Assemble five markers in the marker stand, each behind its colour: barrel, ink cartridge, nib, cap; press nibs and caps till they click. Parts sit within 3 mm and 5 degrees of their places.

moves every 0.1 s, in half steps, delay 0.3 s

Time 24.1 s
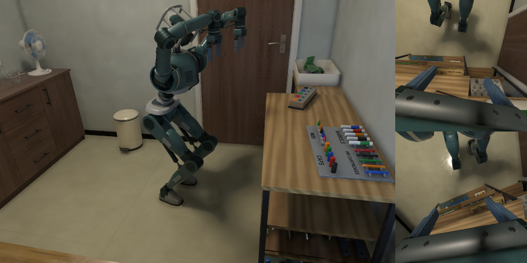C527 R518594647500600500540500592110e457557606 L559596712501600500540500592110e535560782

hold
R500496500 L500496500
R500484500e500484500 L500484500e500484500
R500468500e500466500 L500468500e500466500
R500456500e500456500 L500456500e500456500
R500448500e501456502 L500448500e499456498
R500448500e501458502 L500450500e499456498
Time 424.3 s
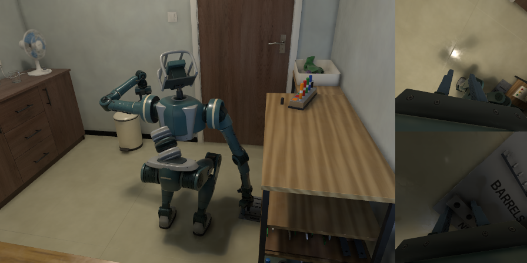C527 R566870642499600500572501569045e553743627 L393691743501600510600499506036e339671699

R505500493498512499500
R505500493498514499500
R503502493498516499500
R503502493500518500500
R503502493501520498500
R504502491499522497500
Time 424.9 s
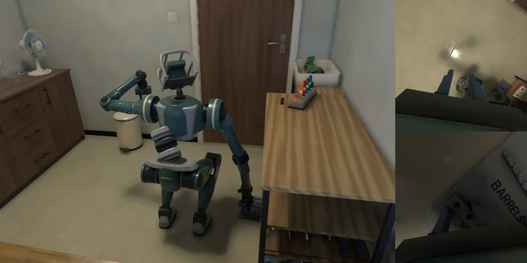C527 R566870642499600499573501568045e553743627 L393691743501600510600499506036e339671699

R504502491499522497500
R504500491499524497500
R504502489499524497500
R504502489499524497500
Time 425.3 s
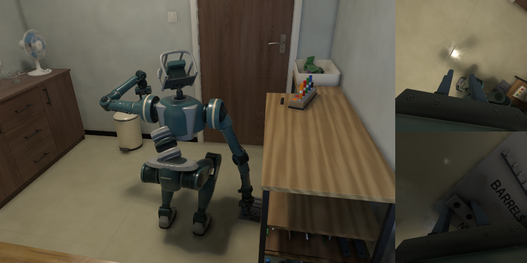C527 R566870641498600500576502565045e553743627 L393691743501600510600499506036e339671699

R504502491498524499500
R504502491499524497500
R504502489499526497500
R504502489499528497500
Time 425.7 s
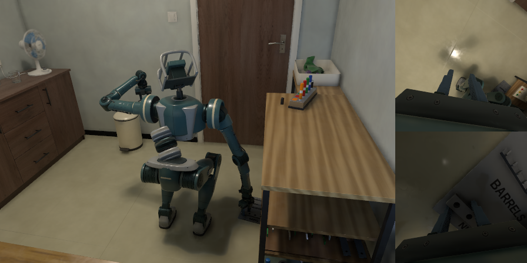C527 R566870640499600500581501559046e552743626 L393691743501600510600499506036e339671699

R505502487498528499500
R505502487499526497500
R502502488497526497500
R502502488499528497500
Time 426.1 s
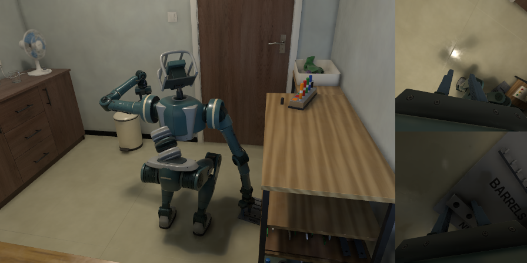C527 R566870639498600500587502549048e552743625 L393691743501600510600499506036e339671699

R503502486499528497500
R503502486499530497500
R503502486498530499500
R502502488496528499500
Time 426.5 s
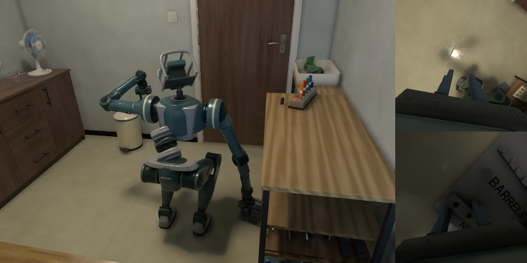C527 R566870638498600500590501543048e552743624 L393691743501600510600499506036e339671699

R502502488496528499500
R501502487499528497500
R501502485498528499500
R501504485498530499500
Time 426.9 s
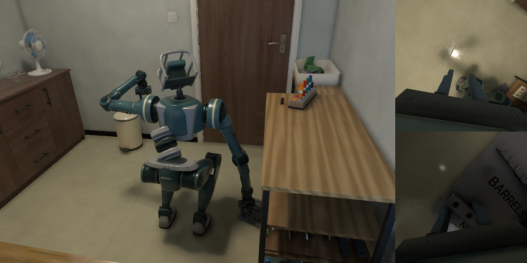C527 R566870636498600500595501530049e552742623 L393691743501600510600499506036e339671699

R501502487498528499500
R501502487496524499500
R501502485497522497500
R501502487497520497500
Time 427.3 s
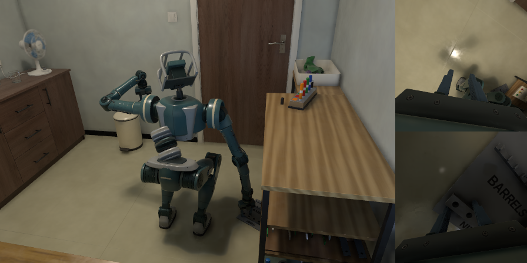C527 R565870635498600500598502521051e551742622 L393691743501600510600499506036e339671699

R501504487498520499500
R502504488498518499500
R501504487498518499500
R499504485498520499500
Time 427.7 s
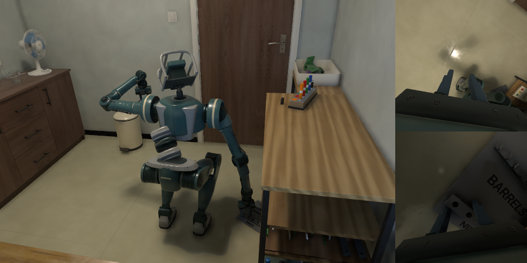C527 R565870634499600500599501515051e551742621 L393691743501600510600499506036e339671699

R499502485496522499500
R499502485496522499500
R501504487496520499500
R500504489496518499500
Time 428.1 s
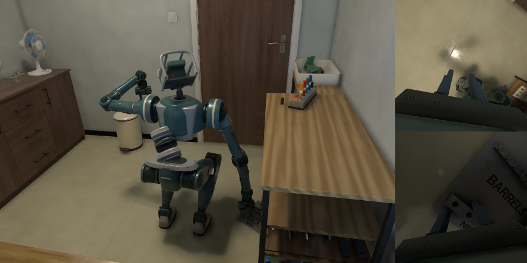C527 R565870633498600501599501513051e551742621 L393691743501600510600499506036e339671699

R500504489498518499500e488504498
R500504489498518499500e488504498
R500504489e491504501
R500504489496518499500e493502502
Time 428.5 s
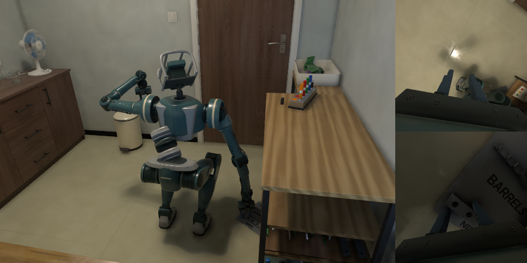C527 R564870632499600500600501508051e551742620 L393691743501600510600499506036e339671699

Re493502502
R499504491
R499504491498516499500
hold
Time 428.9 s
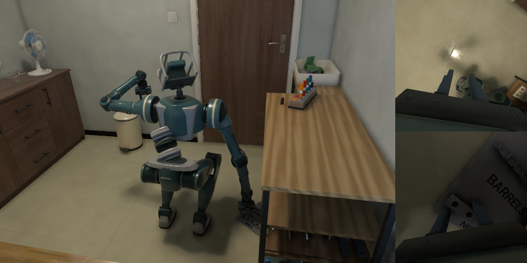C527 R564870631499600500600501506051e550742619 L393691743501600510600499506036e339671699

hold
hold
hold
hold
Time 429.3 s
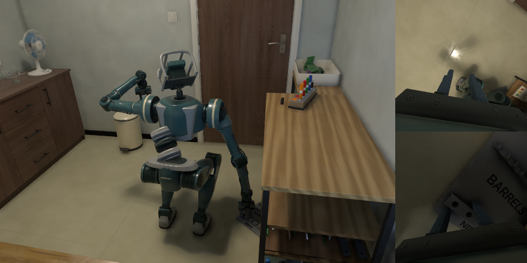C527 R564870631499600500600501504051e550742619 L393691743501600510600499506036e339671699

hold
hold
hold
hold
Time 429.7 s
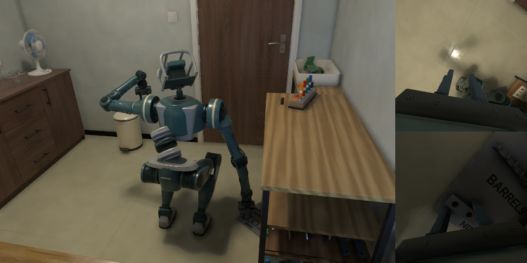C527 R564870631499600500600501504051e550742619 L393691743501600510600499506036e339671699

R498502493
R497502492497516501500
hold
R497502492498518499500
R497502492498518499500
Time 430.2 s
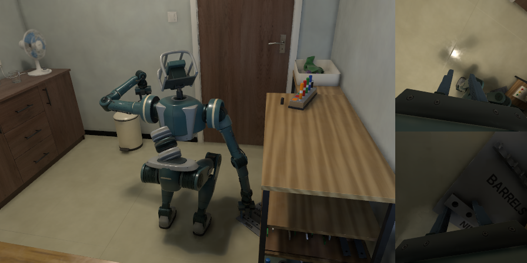C527 R564870631499600500600501504051e550742618 L393691743501600510600499506036e339671699

R498504493500518500500
R498504493498520499500
R497504490498522499500
R497504490497524501500
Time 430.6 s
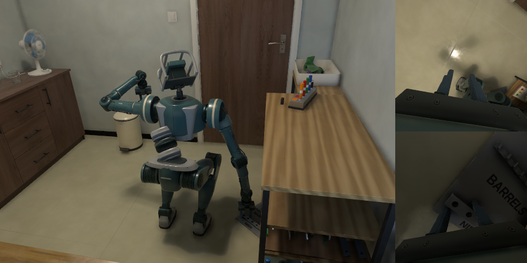C527 R564870630499600500600501502051e550742618 L393691743501600510600499506036e339671699

R496504488497524501500
R496502488498526499500
R494502487498526499500
R496502488498526499500
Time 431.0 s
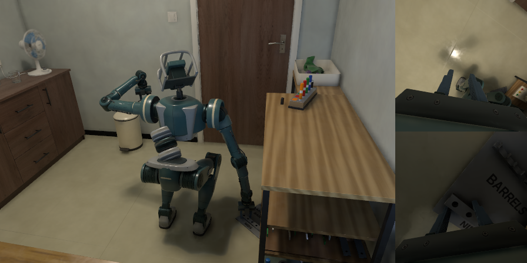C527 R564870630499600500600501498052e549742618 L393691743501600510600499506036e339671699

R497504490498522499500
R495504490498524499500
R496504488498524499500
R494502487497526501500
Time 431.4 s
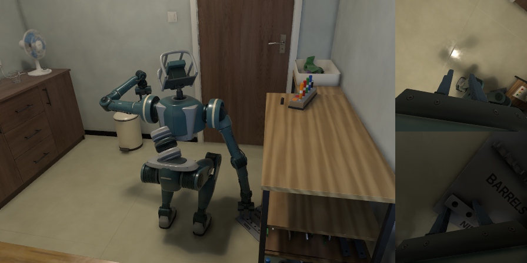C527 R563870629499600500600501490052e549742617 L393691743501600510600499506036e339671699

R495502485496528500500
R496504488496526499500
R496504488496524499500
R496504488497524501500
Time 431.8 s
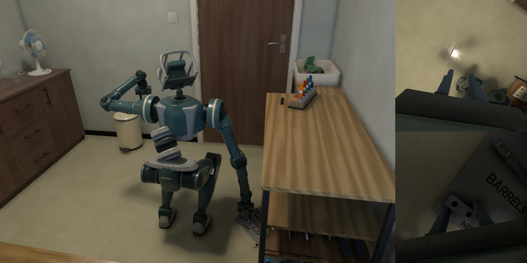C527 R562870628499600501599501484053e548742616 L393691743501600510600499506036e339671699

R495504485497526501500
R493502485498528499500
R493502485496530499500
R496504488496526499500
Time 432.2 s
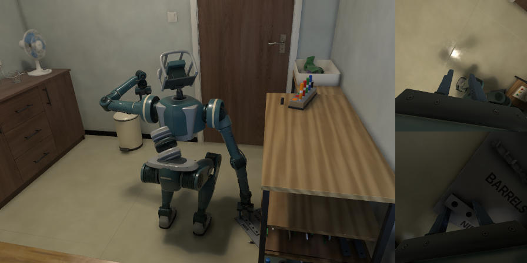C527 R562870627499600501597501477054e548742615 L393691743501600510600499506036e339671699

R495504490497524501500
R494502489497524501500
R494502489497526501500
R494504487497526501500
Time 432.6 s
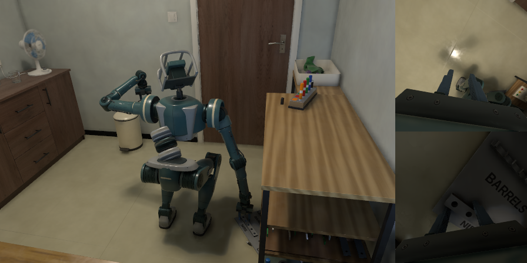C527 R561870625500600500595500469053e547742614 L393691743501600510600499506036e339671699

R494504489497524501500
R492504488496526500500
R492502488496526500500
R494502487498524499500
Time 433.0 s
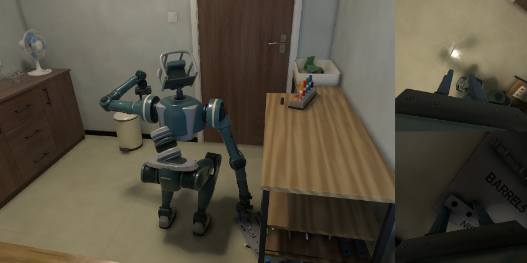C527 R560870625499600501593501463054e546742613 L393691743501600510600499506036e339671699

R495504490498524499500
R495504490496522500500
R494504489496522500500
R493504491497522501500
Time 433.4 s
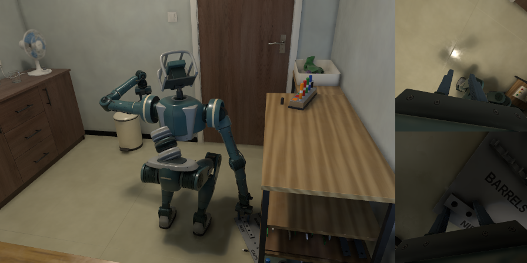C527 R559870624499600501590501457054e546742612 L393691743501600510600499506036e339671699

R493504491497522501500
R495504492497522501500
R495502492497522501500
R495502492
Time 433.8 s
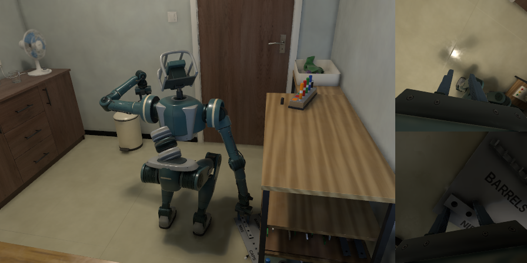C527 R559870623499600501588501453054e545742612 L393691743501600510600499506036e339671699

hold
hold
R498504495498516499500
hold
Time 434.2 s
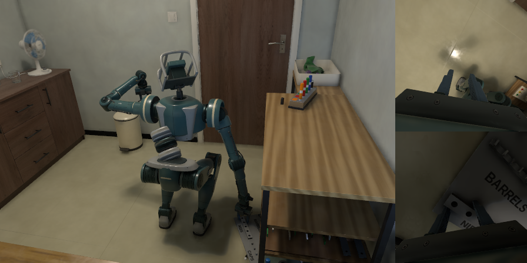C527 R558870623499600501587501450054e545742612 L393691743501600510600499506036e339671699

hold
R498504495497514501500
hold
hold
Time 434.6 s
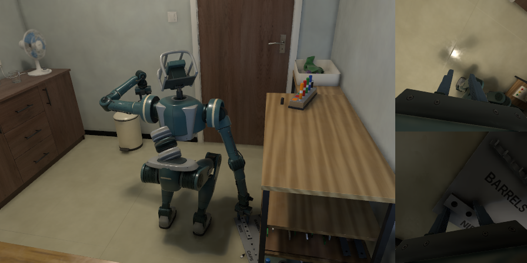C527 R558870622500600500586501449054e544742612 L393691743501600510600499506036e339671699

hold
hold
hold
hold
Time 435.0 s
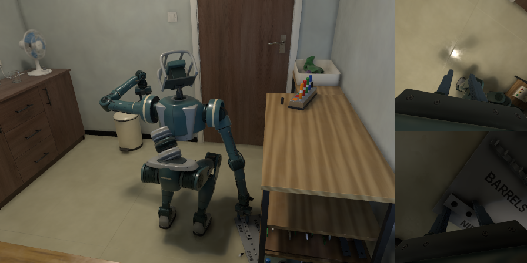C527 R558870622499600500586501449054e544742612 L393691743501600510600499506036e339671699

hold
hold
R496502494
R496502494497516501500
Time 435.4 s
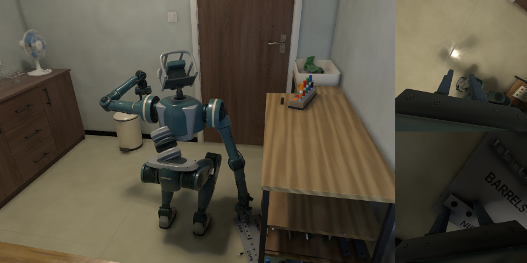C527 R558870622499600500586501449054e544742612 L393691743501600510600499506036e339671699

R494502493
R494502493497518501500
R492502493500520500500
R492504493500520500500
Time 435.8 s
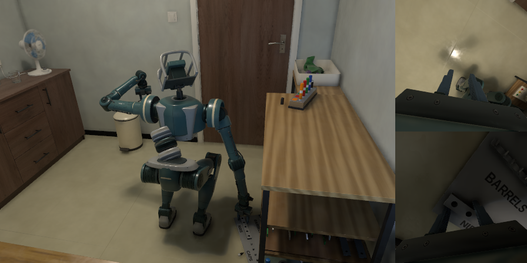C527 R558870622499600500586500449054e544742611 L393691743501600510600499506036e339671699

R491504490497520501500
R491504490497522501500
R489504489497524501500
R489504489497524501500
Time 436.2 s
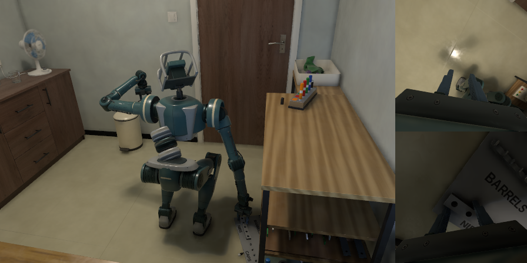C527 R558870622500600501584501446054e544742611 L393691743501600510600499506036e339671699

R487504489496524500500
R488504487496526500500
R488504487496524500500
R488502487497524501500
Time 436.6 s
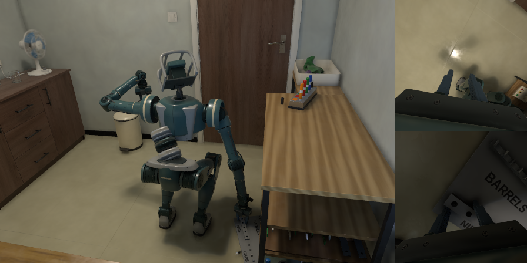C527 R557870621500600501582501443054e543742610 L393691743501600510600499506036e339671699

R488502487497526503500
R491504490497524501500
R491504490496522500500
R489504489496524500500
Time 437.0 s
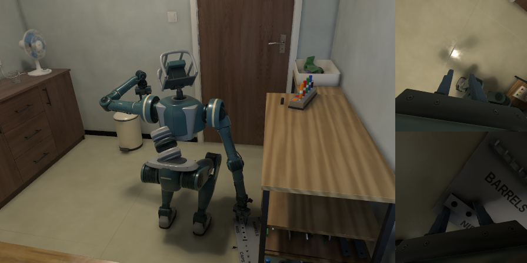C527 R555870620499600501579501438055e542742609 L393691743501600510600499506036e339671699

R490504488496524500500
R488502487497524501500
R487502489497524501500
R490504492
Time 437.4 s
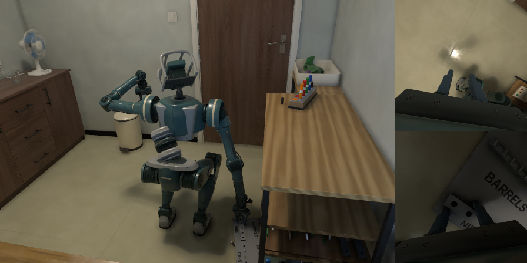C527 R554870619500600501576501434055e541742608 L393691743501600510600499506036e339671699

R491504495497518501500
hold
R491502495497518503500
hold
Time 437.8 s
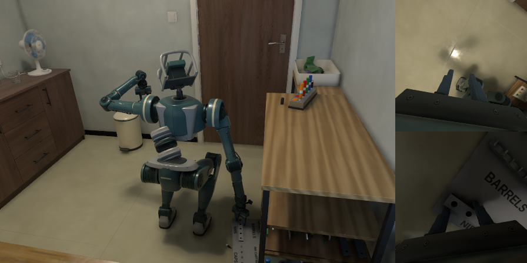C527 R553870618500600501572500430054e540742608 L393691743501600510600499506036e339671699

R493502495497516501500
hold
hold
hold
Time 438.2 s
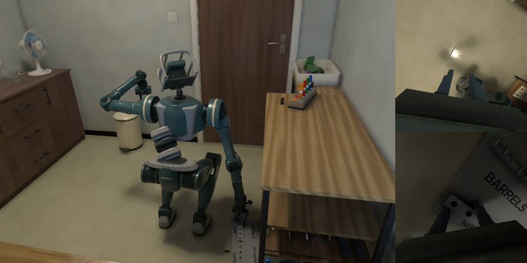C527 R552870618499600500571500429054e539742607 L393691743501600510600499506036e339671699

hold
hold
hold
hold
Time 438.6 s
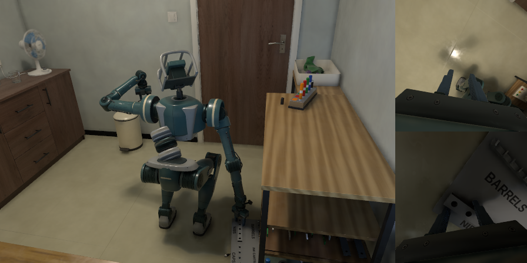C527 R552870618500600500570500429054e539742607 L393691743501600510600499506036e339671699

hold
R497502497499508502500
R500502496499502502500
R500502496500492500500
R500502496500482500500
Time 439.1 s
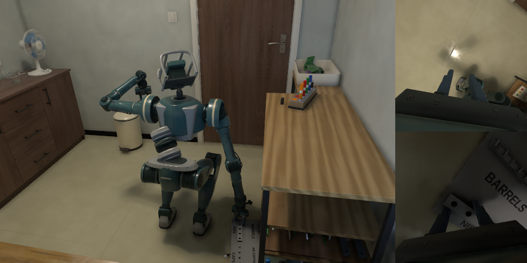C527 R552870618500600500570500429053e539742607 L393691743501600510600499506036e339671699

R499502497499474502500
R497502501499468502500
R497502501502464501500
R497500501502460501500
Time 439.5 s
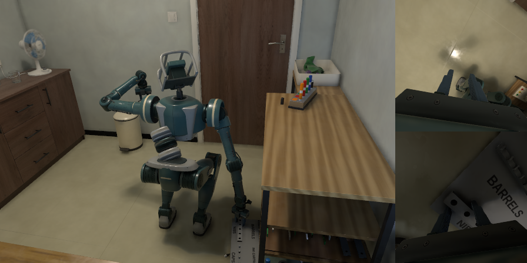C527 R552870617499600499582500442044e541741608 L393691743501600510600499506036e339671699

R497500503501460503500
R497500501499462502500
R500500500500466500500
R498500499500472500500
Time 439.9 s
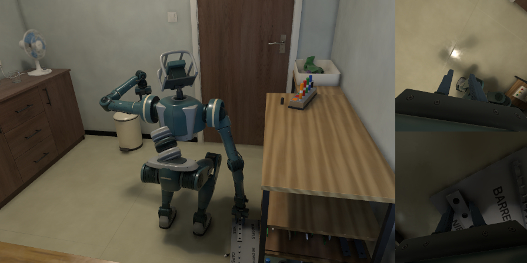C527 R552870617499600500596501470034e544741609 L393691743501600510600499506036e339671699

R498498499499480502500
R500498500501484503500
R499498502502486501500
R501498503500488500500
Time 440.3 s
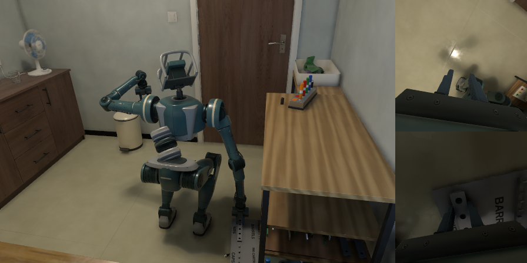C527 R552870617500600499599500489030e545741610 L393691743501600510600499506036e339671699

R504498506500486500500
R506498511500482500500
R508498514500478500500
R510498519502476501500
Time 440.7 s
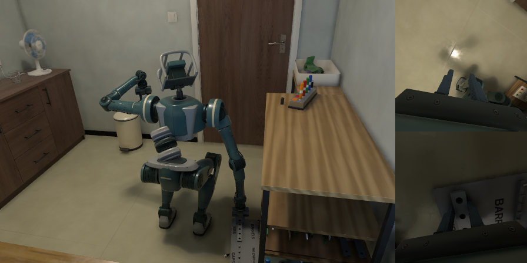C527 R552870617499600499600501494031e546741610 L393691743501600510600499506036e339671699

R513498522504474501500
R514498525504472500500
R515498527504470500500
R514498531504468500500
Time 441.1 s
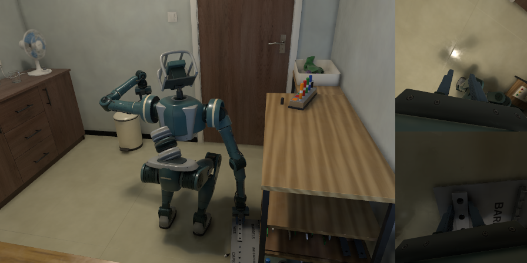C527 R553870618499600498600502503033e546741611 L393691743501600510600499506036e339671699

R516498532504468500500
R515498534504468500500
R512498530504468500500
R509498523504468501500
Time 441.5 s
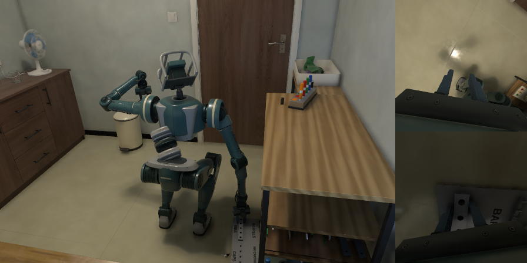C527 R555870620499600497598502518038e549741613 L393691743501600510600499506036e339671699

R509498521504470501500
R510498519502472501500
R509498521502474501500
R506498517502476501500
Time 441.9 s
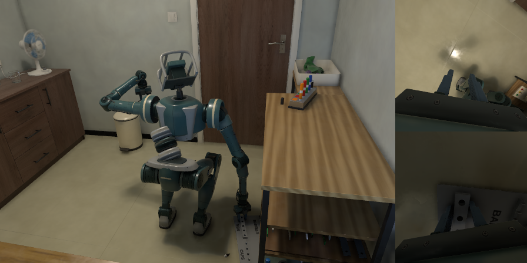C527 R557870625499600499594502535038e551741617 L393691743501600510600499506036e339671699

R506498513502480501500
R504498512502480501500
R504498512502482501500
hold
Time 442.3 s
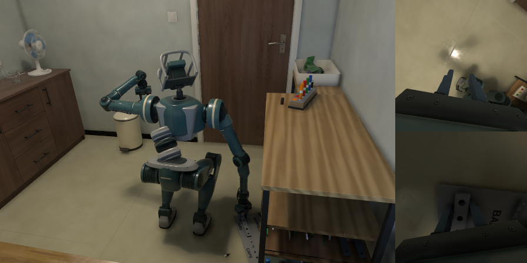C527 R559870628499600499588502548038e553741620 L393691743501600510600499506036e339671699

R502498507502490501500
hold
hold
R498498499502496501500
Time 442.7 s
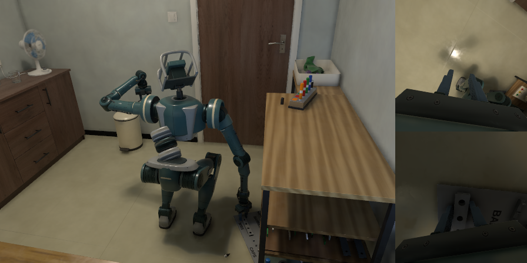C527 R559870629499600499585502552038e554741621 L393691743501600510600499506036e339671699

R497498497502500501500
R497498497502504501500
R499498497500508500500
R499498497500512500500
R498498499499516502500
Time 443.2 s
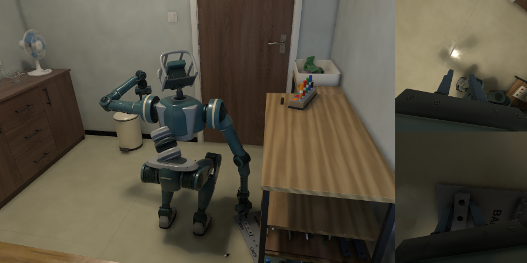C527 R559870629499600500586501550037e554741620 L393691743501600510600499506036e339671699

R500498500497520501500
R499498502497524501500
R497498501500524500500
R493498502500526500500
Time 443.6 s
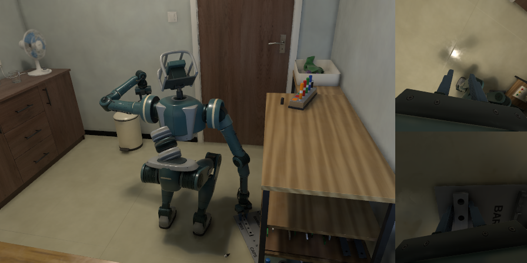C527 R559870628499600500591501540034e553741619 L393691743501600510600499506036e339671699

R485498501499528502500
R478498502499528502500
R471498502499534502500
R472498500499538502500
